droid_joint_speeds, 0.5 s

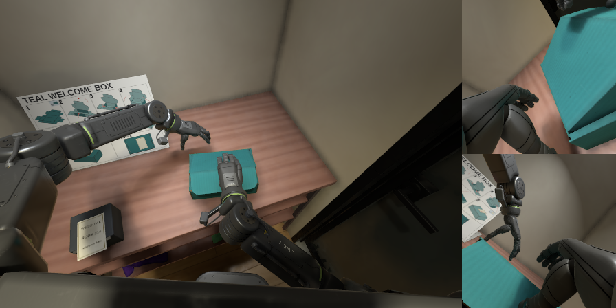R joints 4 13 -57 118 -48 -60 56, 428 43 992, 60 12 -79, 77 16 61, 63, tips 12 0 104, 17 76 105, 3 76 106, -10 76 103, -23 77 91. L joints 66 39 -90 69 112 -43 -58, 577 161 926, 1 -3 -100, -34 94 -3, 81, tips 13 10 103, 18 -89 104, 3 -90 105, -11 -90 102, -24 -88 86. Torso joints 847. Base. Head 3 54. Camera 126 4 1507, 58 3 -81, 5 -100 0

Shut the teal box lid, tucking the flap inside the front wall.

[-0.01, -0.01, 0.00, 0.00, -0.01, 0.00, -0.01, 0.23, 0.002, 0.005, 0.001, 0.000, 0.000, 0.000, 0.000, 0.000, 0.000, 0.000, 0.000, 0.000, 0.000, 0.000, 0.000, 0.04, -0.49, -0.04, -0.45, 0.05, -0.14, -0.15, 0.00, 0.000, 0.000, 0.000, 0.000, 0.000, 0.000, 0.000, 0.000, 0.000, 0.000, 0.000, 0.000, 0.000, 0.000, 0.000, 0.000, 0.000, 0.000, 0.000, 0.00, 0.00]
